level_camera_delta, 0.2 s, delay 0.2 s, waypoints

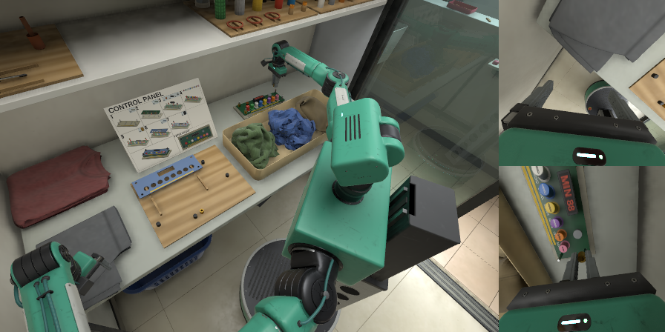R 202 804 1256, 0 100 -1, -54 1 84, 15. L -379 731 141, -1 100 0, 41 0 91, 110. Base. Camera 1752, 5 78 62, 100 -6 0

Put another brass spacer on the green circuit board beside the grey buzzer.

R514506515501498500485 L500500500500500499500 B500500500
